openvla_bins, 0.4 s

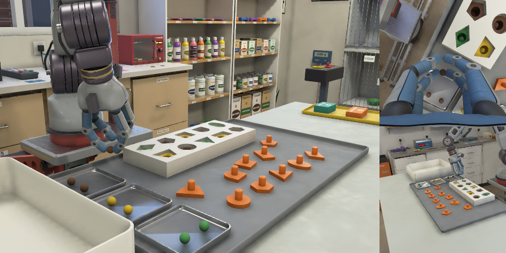R -161 30 792, 7 82 57, 98 7 -21, 1, tips 18 -9 147, 18 8 146, -18 13 148, -18 -13 148. Base. Camera 318, 1 -96 -27

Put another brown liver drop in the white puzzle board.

177 113 179 128 128 128 5 128 128 128 128 128 128 128 125 127 128 130 128 128 128 128
